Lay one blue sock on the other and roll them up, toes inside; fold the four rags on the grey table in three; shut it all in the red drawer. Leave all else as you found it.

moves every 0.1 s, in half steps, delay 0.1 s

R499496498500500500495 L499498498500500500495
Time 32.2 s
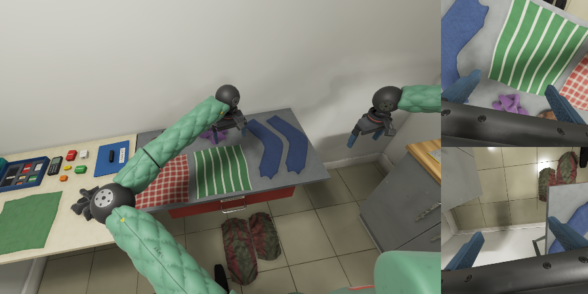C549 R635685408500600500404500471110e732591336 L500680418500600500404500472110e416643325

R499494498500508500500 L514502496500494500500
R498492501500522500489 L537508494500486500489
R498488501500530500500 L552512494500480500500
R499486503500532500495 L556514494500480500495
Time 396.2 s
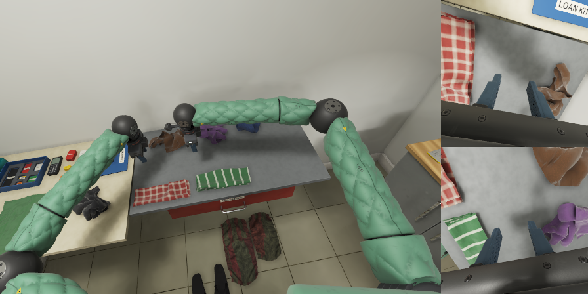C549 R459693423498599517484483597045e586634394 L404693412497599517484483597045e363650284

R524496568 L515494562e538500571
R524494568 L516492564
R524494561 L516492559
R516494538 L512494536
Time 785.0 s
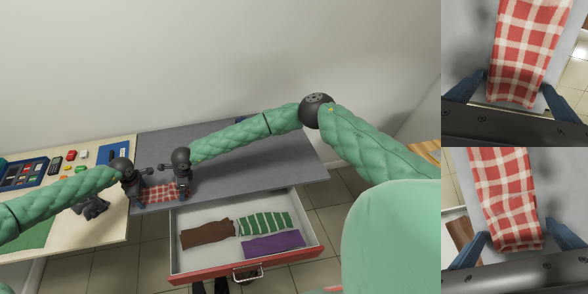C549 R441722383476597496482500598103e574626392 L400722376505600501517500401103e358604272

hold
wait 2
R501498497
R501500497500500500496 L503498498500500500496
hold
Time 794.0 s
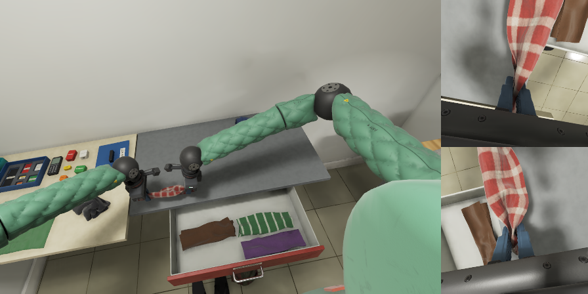C549 R453712373476597496483500599011e586619395 L412712366505600501517500401007e356600266

R547496466497500499500 L546496464
R547496466 L547496466
R549496465 L546496464
R544500461 L542500462
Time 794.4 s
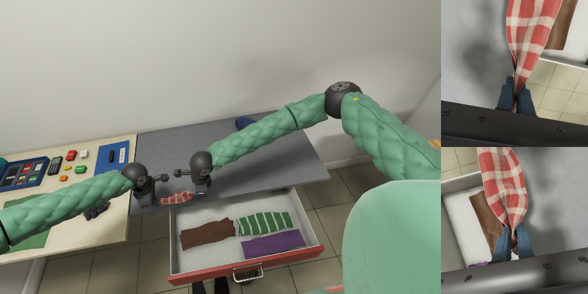C549 R463712366476597494483502599011e594619396 L422712359505600500516499401007e355601265

R541506461497498499500 L541504461497500499500
R540508459e516508499 L538508460e503506512
R540508459 L540510459e504504514
R540508459499500498500 L540508459497500499500
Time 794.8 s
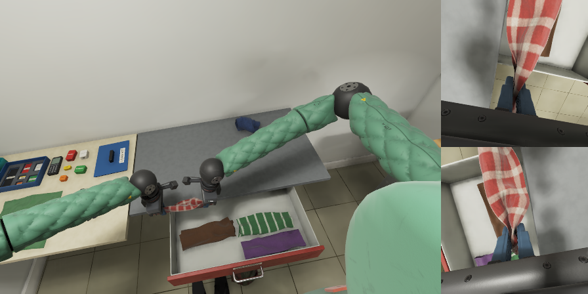C549 R472713358476597493482503598011e600620396 L431713351505600499516498401007e355602265

R540508459497500499500 L540506459
R540508459 L539508457
R541508461497500499500 L539508457
R540508459 L538508460497500499500
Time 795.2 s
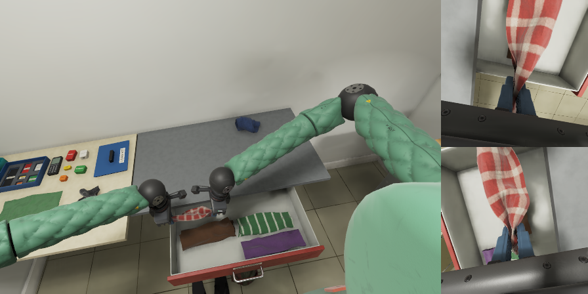C549 R481715349477597492482504598011e606623396 L439716342506600498516497401007e355603265

R538510460e515510497 L537510461
R532520462499498498500 L529520461497500499500
R522530464 L522530464
R519536463497500499500 L519534463e506518513
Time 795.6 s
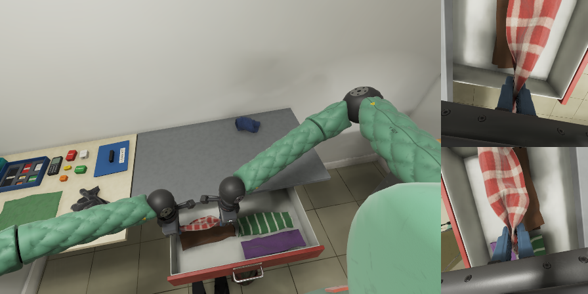C549 R488718340477597491482505598011e609625395 L447719333506600496516495401007e356607266

R520534465 L517534464
R521534462 L519534463498500501500
R520534465 L518534466497500499500
R514536474 L512536475
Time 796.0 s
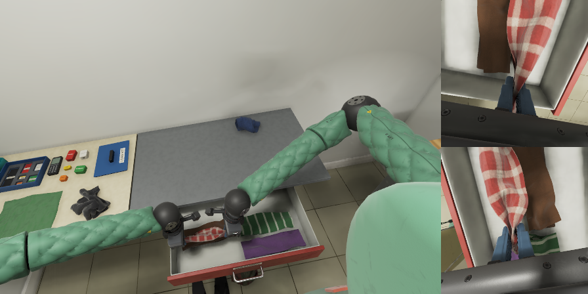C549 R492727333477597489482507598011e610633393 L451727325506600495517494402007e357611267

R507538481e491524494 L507538481
R504538485 L503536483
R504536488 L502536484
R506536487 L503536486e508518516
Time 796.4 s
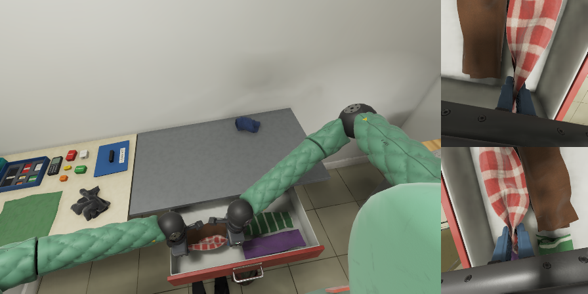C549 R494736328477597489482507598011e609639391 L452736321507600494517493402007e357616267

R506536484 L504536485e508518516
R503530491 L503530493e507524507
R502526496 L501526497e506526501
R503526498 L501524497e506530498
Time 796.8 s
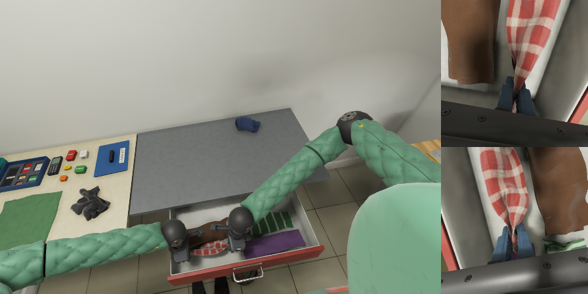C549 R494744326477597489482507598011e609645389 L453744319507600494516493402007e358620269

R502524499 L502524499e506532498
R503524501 L502524499
R503524501 L502522499
R503518498 L502516499
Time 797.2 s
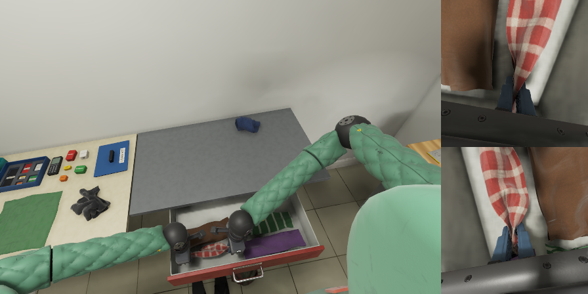C549 R494750326477597489482507598011e608649388 L453750319507600494517493402007e359626268

R503510498 L502512499
R502508499 L502508499
R502508499 L500506500
R502504499 L499504498
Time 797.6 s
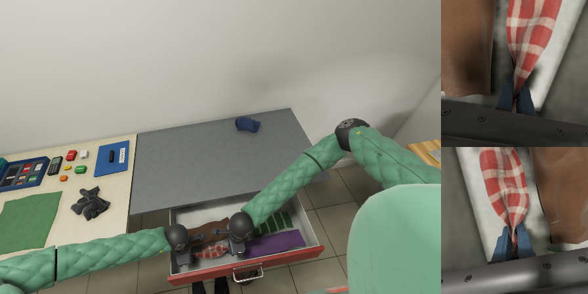C549 R494753325477597489482507598011e608651387 L453754319507600494516493402007e360628269

hold
hold
L502496499
R502500499499500498496
hold
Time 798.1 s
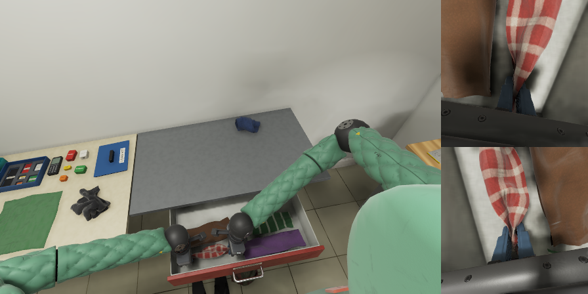C549 R494754325477597489482507598011e608652387 L453755319507600494516493402007e360629269

R503498501500500500508 L502496499500500500505
hold
R503498498501498502510
L503496498499502503500
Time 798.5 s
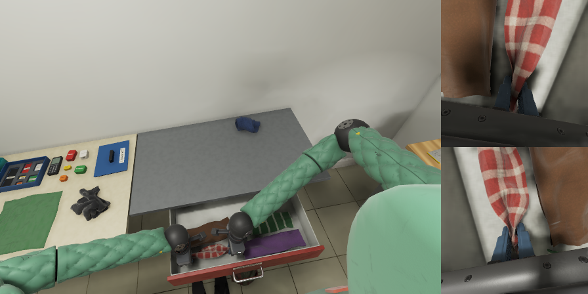C549 R494754326478597489482507598012e608652387 L453754319507600494517493402013e360628268

R502498499500500500497 L503496498499502503506
L502496499500500500500
R502498499500500500503 L502496499500500500505
hold
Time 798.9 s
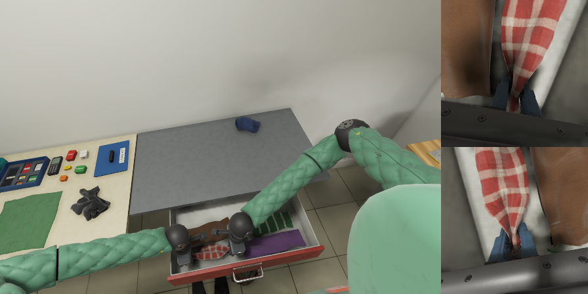C549 R494754326478597489481507598018e608652387 L453754319506600494516493402019e360628269

hold
hold
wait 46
R502498499500500500505 L502496499500500500504
hold
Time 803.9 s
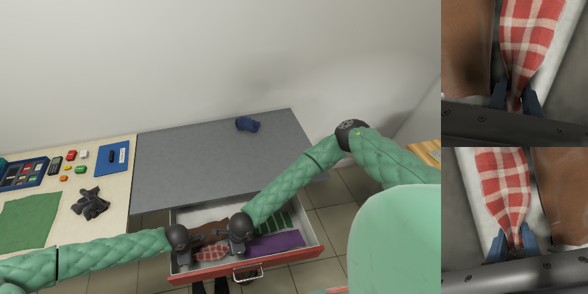C549 R494754326478597489481507598024e608652387 L453754319506600494516493401024e360628269

R502498499500500500514 L502496499500500500514
R502496499
R502494499500500500509 L503494498500500500509
R502494499
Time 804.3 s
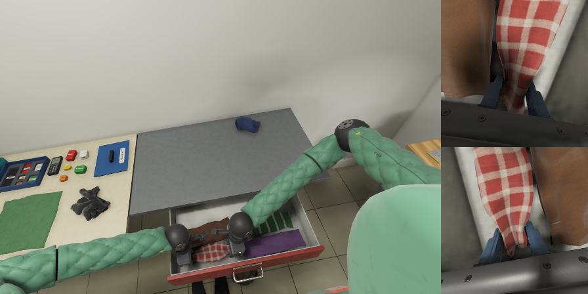C549 R494754326478597489481507598038e608652387 L453754319506600494516493401038e360628269

R502494499501500502509 L501494497500500500509
R501494497 L501492497
R502492496500500500504e493490504 L502490499501500502504
R502484499 L502484499
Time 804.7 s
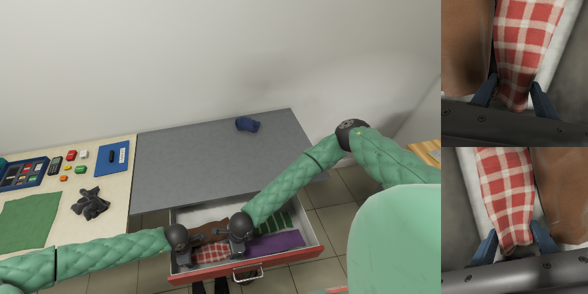C549 R494753326477597489481507598056e608651387 L453753318506600494516493401056e360628268

R500474500500500500503 L502474499500500500503
R502470499 L502470499
R503468498500500500504 L503468498500500500503
R503470498 L503468498
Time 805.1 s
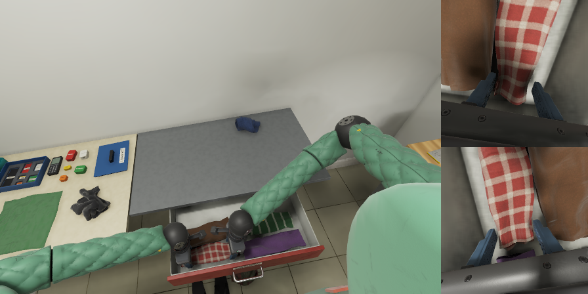C549 R494749326477597489481507598063e608648388 L453748318506600494516493401063e359626267

R502470499 L502470499e498482504
R502482499 L502482499e501488509
R502492499 Le503498508
R502498499 L502498499
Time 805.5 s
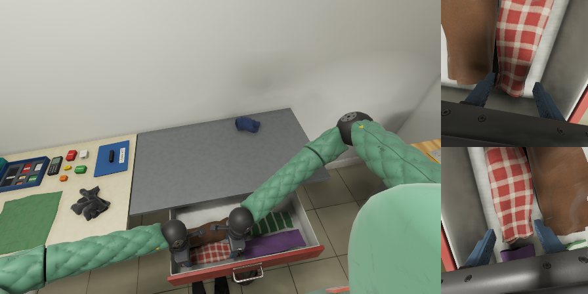C549 R494743325478597489481507598067e609645389 L453743318506600494516493401066e358623266

hold
R502498499500500500485 L502498499500500500485
R504500499502500499500 L502500499
R506504501503500498470 L501504502503498501470
R506506501504502499500 L501506502
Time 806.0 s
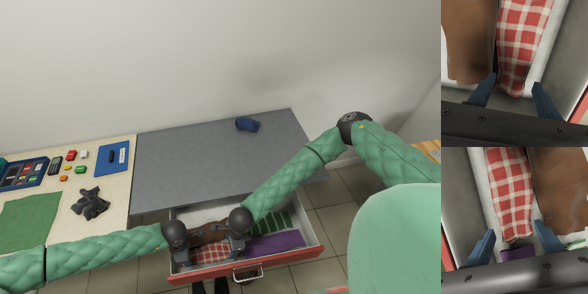C549 R495744326478597489481507598059e609645389 L453744318506600494516493401052e358623266

R507506503504502499485 L500506500503500501485
R508506502503500498500 L501506502503500501500
R507504503503500498500 L501506502503500501500
R504502502 L500504500
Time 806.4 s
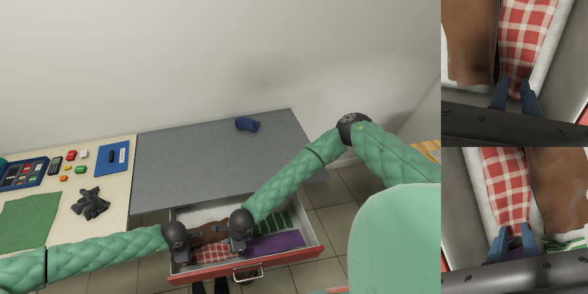C549 R496746326479597492482504598022e608646389 L453745319506600496517495401021e358624266

R502502499
R503502498 L502500499
R503502498 L502502499
R502506499e491498501 L502506499
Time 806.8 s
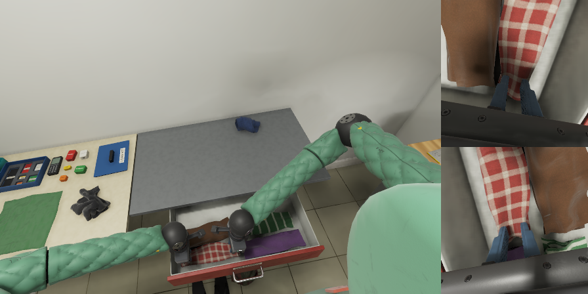C549 R496747327480598493482504598022e608647389 L453747319506600497516496401021e358624266

R502510499 L502510499
R502512499 L502512499
R502514499 L502512499
R500512500 L502512499
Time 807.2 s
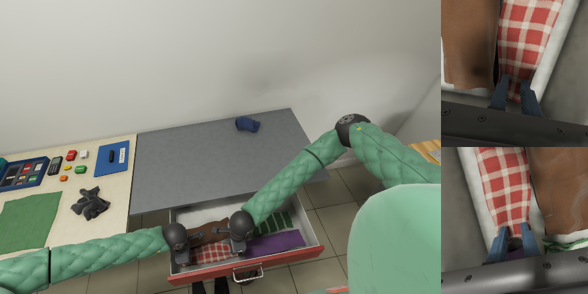C549 R496749326480598493482504598022e608647389 L452749319506600497516496401021e359626266

R502512499 L503512498
R502512499 L503512498
R502512499 L502510499
L500504500
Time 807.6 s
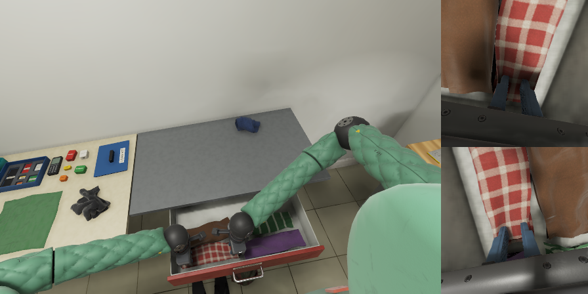C549 R496752327480598493482504598022e608650388 L453752319506600497516496401021e360628267

hold
L502498499
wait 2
R502500499
R502500499500500500516 L502498499500500500524
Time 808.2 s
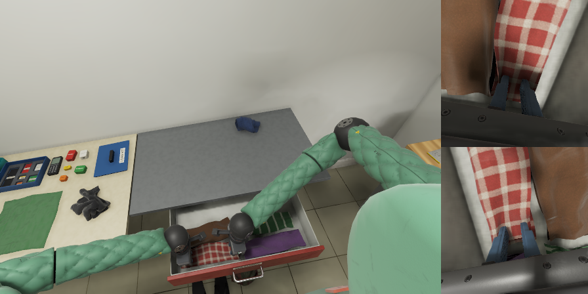C549 R496753327480598493482504598022e608650387 L452753319506600497516496401021e360628267

hold
L502500499
hold
hold
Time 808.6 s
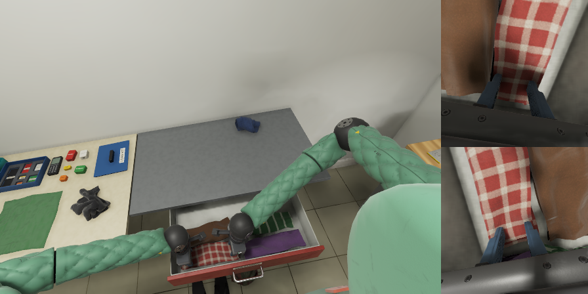C549 R496754327480598493482504598038e607650387 L452754319506600497516496401045e360628267

hold
R502494499502500499540 L503494498501500502540
R503490498502502499490 L503488498
R503486498500502500490 L502486499501500502490
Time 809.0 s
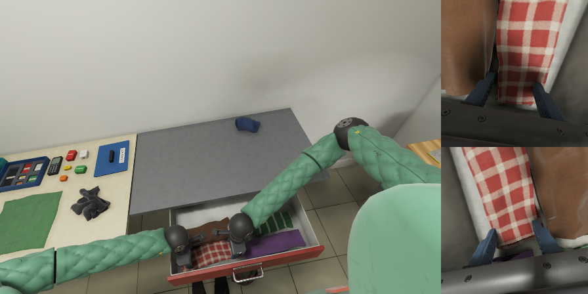C549 R496753327480598493483503598070e607650387 L453753319506600497516496401076e360628267

R503484498500500500490 L502484499500500500460
R502470499500500500468 L504470499
R502456499 L503456498
R502450499 L502448499
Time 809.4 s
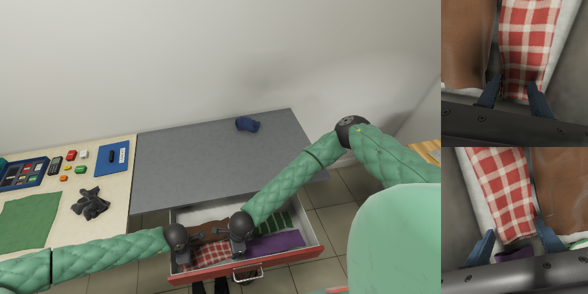C549 R496748327480598493483503599058e608648388 L453748319506600497516496401045e359627266

R502460496e497476509 L501458497
R501480497e494486506
R502494499e495492503 L503494501
Re498498501
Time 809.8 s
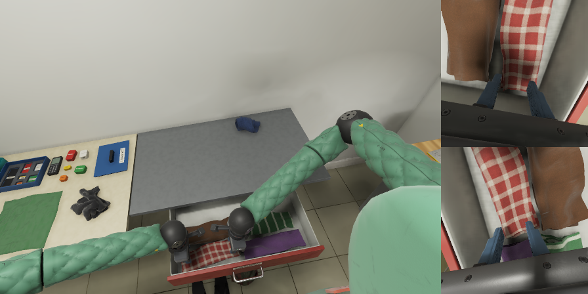C549 R496742326480598493483503599038e608644390 L453742319506600497516496401045e357623264

hold
hold
R502468506501500502504 L500470500502500499503
R503440515501500502508 L499444503501500497500
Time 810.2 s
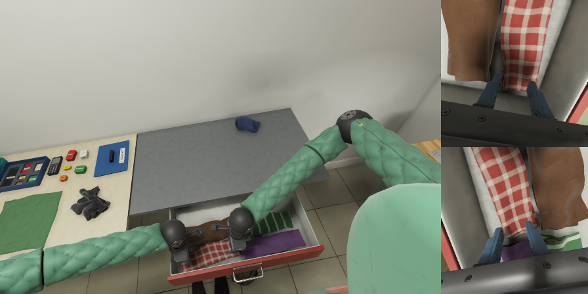C549 R496741327480598493483504599038e608644390 L453741319506600497516496401045e357623264

R505430518e510450515 L501434504499500496500
R505434518502500499511e506448516 L500434507501500494500
R503432519503500501500e506450513 L500434507501500494500
R504432524503500501507e512452511 L500436507501500494507
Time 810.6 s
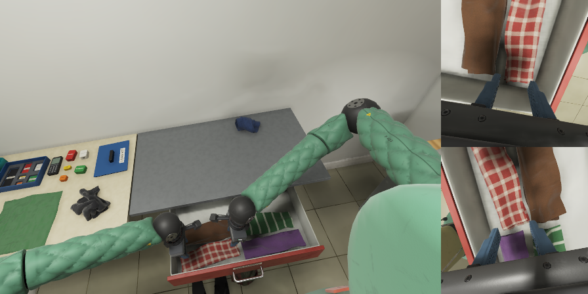C549 R496726331480598494483502599051e611634393 L452727321509600498516497401048e355617258

R511444545502500499500e523450509 L501450512503500486500
R516456571501500497508e534446508 L501460519506500477505
R518460582501500497500e539450505 L500464522507500471500
R520460580502500496507e538454503 L500464522507500471505
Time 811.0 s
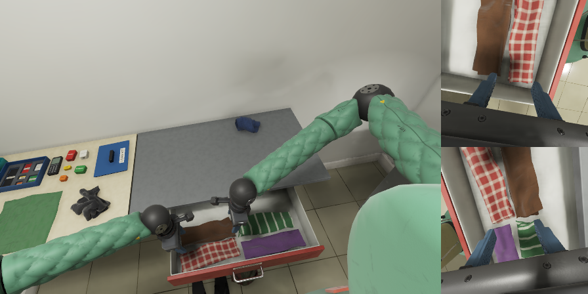C549 R499715343481598496483501599066e616623395 L452717324522597501516497401060e353612250

R521460582e534452501 L500462522507498471500
R519462583502500496508 L500464522507498471505
R519462583 L500464522507500471500
R521462582501502497503 L499466520507500471500
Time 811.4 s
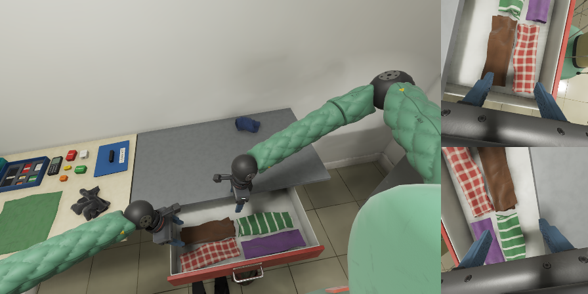C549 R502707361483599497483500599081e625612395 L451709329543590506516499401070e351609240

R522474584501500497500 L502474513506500477500
R525484592502500496504e519480497 L501484509503500483503
R525490592e515482497 L502488506501500487500
R524490594501500497503 L502488506502500489500
